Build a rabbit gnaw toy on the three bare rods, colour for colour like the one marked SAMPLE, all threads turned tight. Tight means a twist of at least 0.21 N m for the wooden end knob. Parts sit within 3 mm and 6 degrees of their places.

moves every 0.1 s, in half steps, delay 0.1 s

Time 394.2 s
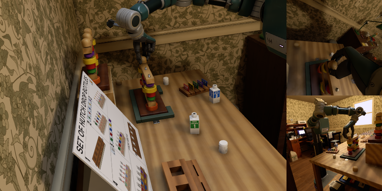C527 R486598529498600501549500587028t516524625i524568625m506567624r490543556l478542551e536536558

R504498498500436500500t500498500i500503500m500503500e516460516
R504498501502402501500t500495500i500506500m500506500r500499502l500499501
R503498500502384501500r500497503l500498504
R503500500501380498500i500503500r500497505l501497504
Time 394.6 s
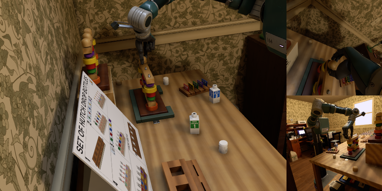C527 R487598528498600500501500600036t516521625i524573625m506572625r490542557l478541551e539529562

R501500498503378500500m500501501r500499506l501499505
R501498498502378501500m500501501
R504498498502378501500r500500504l501500503e548506601
R503498500500380500500t499500500r500500502l500500502
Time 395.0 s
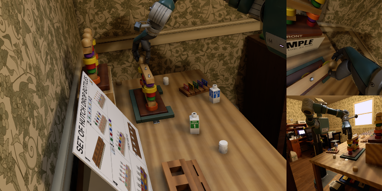C527 R486598528499600499425500566040t516520624i524574625m506574625r490541563l478539557e546527579

R503498500500382500500r500500502l500500502e554526593
R501500498500386500500
R501498498502398501500
R500498500500410503500e530528544
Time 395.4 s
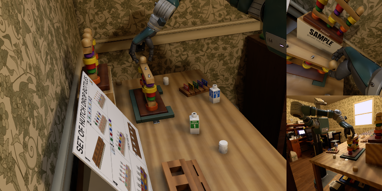C527 R487598528501600499400500490040t515520624i524574625m506574626r490540566l478539559e556531597

R501500498499416502500
R500498500498418499500
R500500500500422500500e496548512
R500500500500422500500
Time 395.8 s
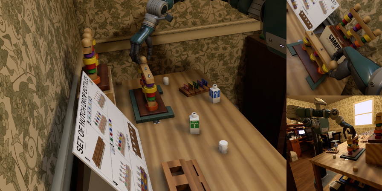C527 R487597528501600500423500436040t515520624i524574625m506574626r490540566l478539559e561536604

R501502498500418500500
R502498497500412500500
R502498497500404500500
R502498497500394500500e445524439
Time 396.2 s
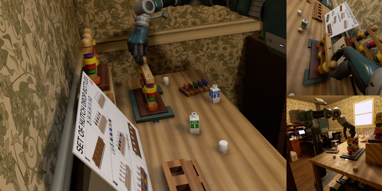C527 R487598528501600500471500404040t515520624i524574625m506574626r490540566l478539559e557545602

R502500497502384501500
R502500497500378503500
R505500496502376501500e435506385
R505500496502378501500
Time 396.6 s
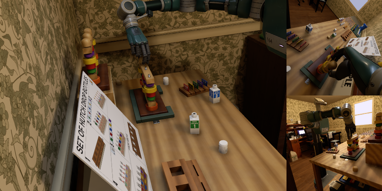C527 R486598528500600499549499413040t515520624i524574625m506574626r490540566l478539559e545549588

R504496498503396500500
R506498499503440500500
R504498501504478501500
hold
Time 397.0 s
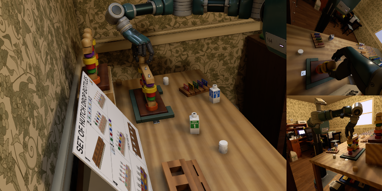C527 R487598527500600498589499455040t515520624i524574625m506574626r490540566l478539559e536550569

hold
hold
Rt500502500i500498500m500498500
R503500500500504500500t500508500i500492500m500492500
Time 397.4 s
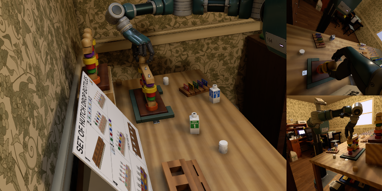C527 R487598528500600500589500455040t515520624i524574625m506574626r490540566l478539559e536549569

R502500501500506500500t500512500i500488500m500488500
R503500502500508500500t501504499i499499499m500498499
R506500499500510500500t502509497i499500499m500500498r500500498l501500498
R504500498500512500500t502516495i499497498m499497497r500500497
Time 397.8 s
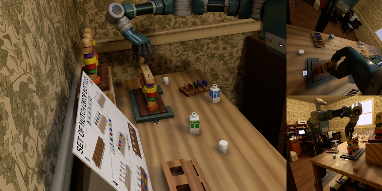C527 R486598529500600500587499450028t514525624i523568625m506568625r490540565l479539559e536550570

R504498498500514500500t502518495i499494499m499495498l501500497
R505496496500520500500t502518495i499492498m500492498r500500497
R505496496500528500500i499491498r500500497l501500498
R504498498499550502500l500500498
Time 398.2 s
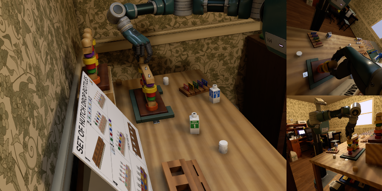C527 R486598529501600500579499439025t514527624i524567625m506566624r490540562l479539556e538550574

R503498500499578502500t503518495r500500497l500500498
R503496500499596502500l500500498
R503498500500600500500r500501497l500501498
R501498498500600500500
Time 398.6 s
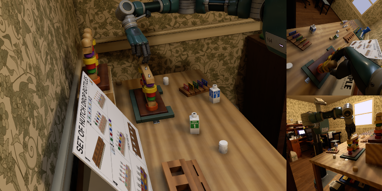C527 R486598529500600500539500408025t514527624i524567625m507567624r490540559l479539553e543551586

R502496497500600500500
R501496498500600500500r500501499l500501499
R501498498499600502500
R501496498499600502500
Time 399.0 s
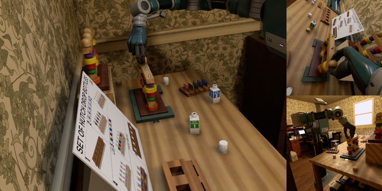C527 R486598529501600501470501405025t515527624i524567625m507567624r490541557l478541552e554551600

R504496498499600502500r499501499l500501499
R502498497498600499500
R502498497498600499500
R502496497498600499500
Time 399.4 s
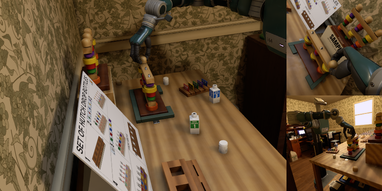C527 R487598529501600500416501446024t514527624i524567625m507567625r490542556l478542551e560547605

R501496498500602500500
R501496498500602500500
R501496498500584500500
R501496498500548500500t506518495m499492497
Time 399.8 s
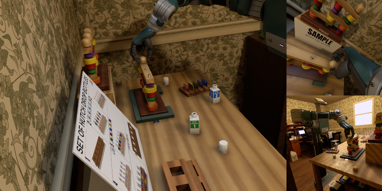C527 R486598528501600499401501517024t512528624i524566625m507567625r489542556l478542551e553543597

hold
hold
R503498500500500500500
hold
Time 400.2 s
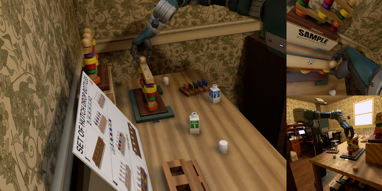C527 R486598528501600499403501524024t512528624i524566625m506567624r489542556l478542551e552543596

Rt508518495
hold
hold
Rt507517495i498492498
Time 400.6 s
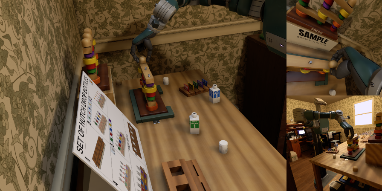C527 R486598529500600498403501523024t513528624i524566625m506567624r489542556l478542551e552543596

R502498497502498501500t504508498i499496499m500496499
R502498497500492503500t499500500i500501500m500501500
R504498498500486503500t500499500
R504498498500478500500t500499500i500502500m500502500
R502500497501452498500t500498500i500502500m500502500
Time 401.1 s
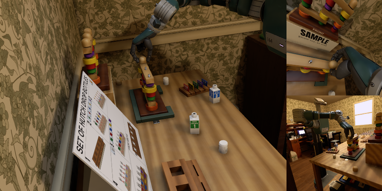C527 R486598529499600499402499518027t512526624i524568625m506568625r489542556l478542551e553544598

R501500498501424498500t500497500i500503500m500503500
R502500501502410501500t501495500i500504500m500506500r500498503l500500502e535514540
R502498501500408503500t502495500i500504500m500504500r500498506l501498505
R503498500500408503500i499503500r501498506l501497505
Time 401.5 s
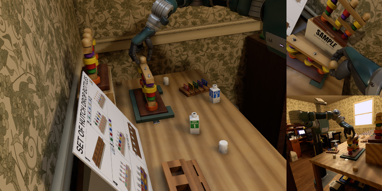C527 R486598528501600500404501473034t513523624i524571625m506572625r490542557l478542551e558546604

R502498497502412501500r500500503l501498505
R502498497500436503500r500500502l500500503
R502498497499468502500r500500502l500500502
Rr500500502l500500502
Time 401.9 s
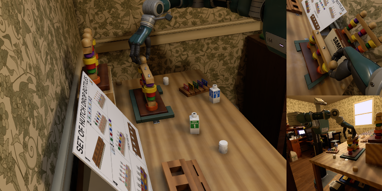C527 R486598528500600500434500425040t514519624i524574625m506574625r490540563l478539558e559549605

Rr500500502
Rr500500502
hold
Rt501500500
R503500500
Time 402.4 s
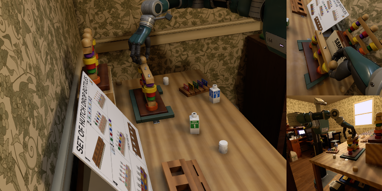C527 R486598528500600500437500423040t515519624i523574625m506574625r490540566l478539559e559550605

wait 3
R502500497500504500500t500503500i500497500m501497500
R501500498500508500500t500509500i500491500m501492500
R501500498500508500500t500511500i500489500m500489500
R501498498500508500500t500507500i500494500m500494500
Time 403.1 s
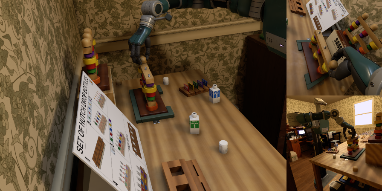C527 R486598529500600500434500425029t515524624i524569625m507569625r490540566l478539559e559549606

R503498500500508500500t501507498i500498499m500498499r500500499l501500499
R503498500502508501500t502519494i499493497m499494496r500500497l501500498
R503498500502508501500t503530489i498487495m499488494l501500497e503492502
R502498497500510500500i498486496m499487495r500500497
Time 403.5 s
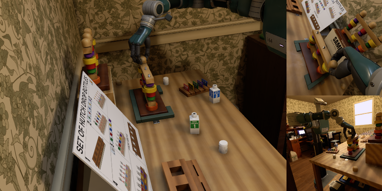C527 R486598529500600500431500428025t515527624i524567625m506567625r490540565l479539559e560549606

R502498497500516500500t503529489i498484495m500486495r500500497l501500498
R502498497500524500500t504529489r500500497l500500498
R501498498500528500500r500500497l500500498
R501498498500528500500t506529489r500500497l500500498
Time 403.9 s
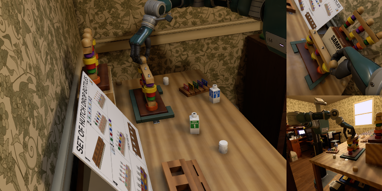C527 R486599529500600500422500438023t513528624i525566625m507567624r490540561l479540555e560547606

R501498498500528500500
R501498498500528500500t509529489r500501498l500501498
R501498498500522500500
R501498498502514501500
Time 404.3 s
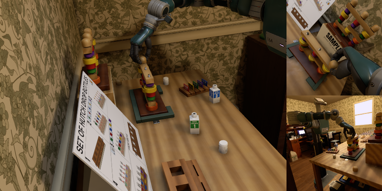C527 R486598528500600500412500452023t511528624i525565625m507567624r490540558l479540553e559547605

R501498498502510501500t509529489r500501499l500501499
R503498500500510500500
R503498500500510500500
R501498498500510500500t510529489i496486496r499501499l500501499
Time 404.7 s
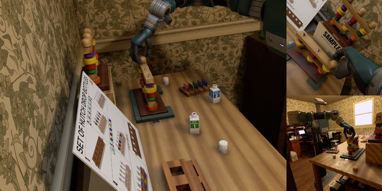C527 R486598528500600500409500460023t512528624i525565625m507567624r490541557l478541552e559547605

R501498498500510500500
R501498498500510500500e498490496
R501498498500510500500e498492496
R503498500500510500500
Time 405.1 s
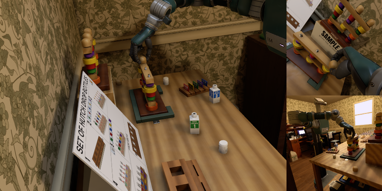C527 R486598529500600500406500466024t514527624i524566625m507566624r490542556l478542551e559546604

R503498500500510500500t509528489i498486495m499488495r500501500
R501498498502512501500
R501498498502518501500
R501498498500522500500
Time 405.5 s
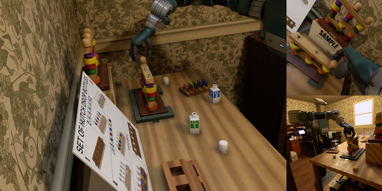C527 R486598529500600500404500472024t514527624i524566625m506566624r490543556l478542551e558545604

R501498498500520500500
R501498498500516500500
R503498500500512500500
R501498498500510500500
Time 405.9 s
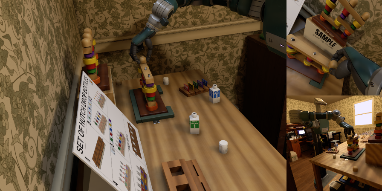C527 R486598529500600500401500485023t514528624i524566625m506566624r490543556l478542551e557545602

R501498498500510500500
R501498498502512501500
R503498500500496500500t509529489i497485495m500487495
hold
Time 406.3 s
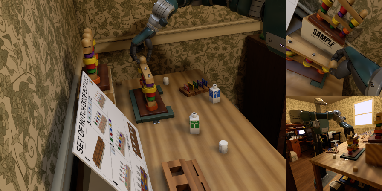C527 R486598529500600500400500491023t514527624i524566625m506566624r490543556l478542551e556545601

hold
R502498497
hold
Rt504515496i499492498m500494498
R504500498t501500500i501500500m500499500
Rt500499500i500501500m500501500
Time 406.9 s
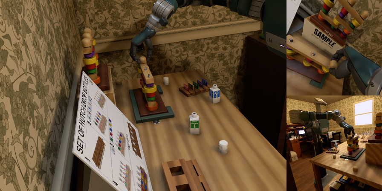C527 R486598529500600500401500486024t515527624i524566625m506566624r490543556l478542551e557545602

Rt500499500i499502500m500501500
R502492501t501499500i499502500m500502500
R497478505502498501500t501498500i500502500m500502500
R484470523500494503500t500491500i500509500m500509500r500499502l501498502
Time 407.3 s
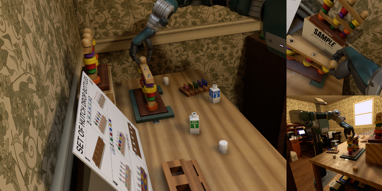C527 R486598529500600500401500487029t515525624i524569625m507568625r490543556l478542551e557545602

R463476548500486500500t500487500i500510500m500511500r500498506l500499502
R443494572500478500500t500491500m500508500r500499505l500499504
R428516586500470500500t500497500l500499503
R424540588500462500500r500500502l501498504e504526508
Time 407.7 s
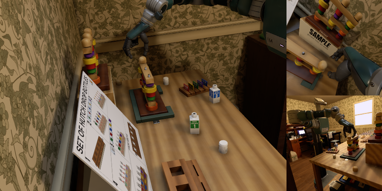C527 R477595540500600500403500475051t515513624i524579625m507579625r490541561l478541554e560547606

R423560583502458501500r500500502l501498503e487532493
R426574572500458503500r500500502l501499504e477540481
R432588564500458503500r500500502l500500502
R439592557500462503500r500500502
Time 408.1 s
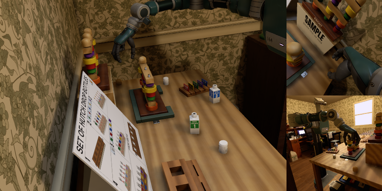C527 R464605555501600500412501452050t515514624i524579625m507579625r490541563l479539558e558552604

R449588550500468503500l500500501
R465574539500478503500r500499501
R481556523502486504500r500499501
R495534511503492502500
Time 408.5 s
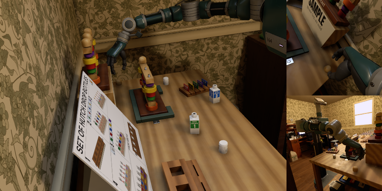C527 R453623566500600499425500434050t515514624i524579625m507579625r490541565l478539560e550563595

R500514503
hold
hold
hold
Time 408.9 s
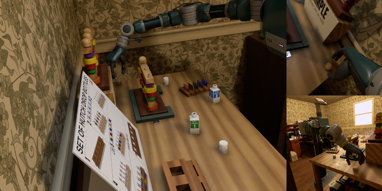C527 R451628568500600500427500431050t515514624i524579625m507579625r490540566l478539560e548566592

hold
R504496498
R504494498
hold
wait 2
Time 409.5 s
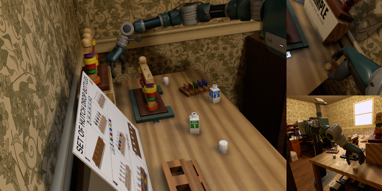C527 R451628568500600500427500431050t515514624i524579625m507579625r490540566l478539560e548566593

R501520498t500505500i500495500m500496500
R501542498
R502552497t500505500i500495500m500496500
R502542497t500504500i500495500m500496500
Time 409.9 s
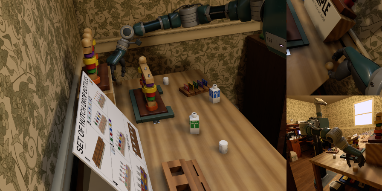C527 R451633568500600501427500431042t515518624i524575625m507575625r490540566l478539560e548568591

R502526497t500504500i500495500m500496500
R504512498t500504500i500495500m500496500
Rt500504500i500495500m500496500
R504500498t500504500i500495500m500496500
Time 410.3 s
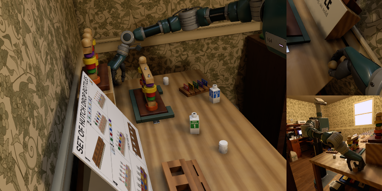C527 R451638568500600500427500431032t515523624i524569625m506571625r490540566l478539560e547572589

Rt500504500i500495500m500496500
Rt500499500i499500500m500496500
Rm500496501
Rt500503499i500498499m499500500
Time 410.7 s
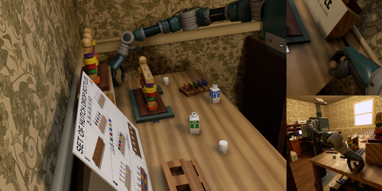C527 R451639567500600500427500431029t515523625i524567626m506566625r490540566l478539560e547572589

Rt501509498i500495499m500499499r500500499l501501499
Rr500500497l501500497
Rt501509499i499495499m500498499l501500497
R506498499m500497499r500500497l501500497
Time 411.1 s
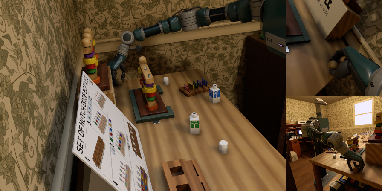C527 R451639568500600500427500431026t515525624i524566625m506566625r490540564l479539558e547572589

Ri499494499r500500497l501500497
hold
Rt501508498r500500497l500500498
Rt501509498l500500498
R504492498r500501497l500501498
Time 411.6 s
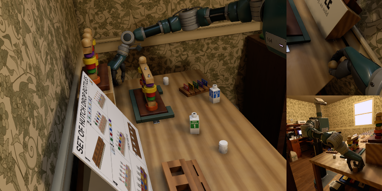C527 R451639568500600500427500431026t515525624i524566626m506566625r490540560l479539554e547572589

R505482496i499493498l500501498e496488499
R506464492500494500500m500496499r500501498e496480499
R509444484500488500500t501510498r500501499l500501499e497478500
R517430473500478500500r500501499e500474503
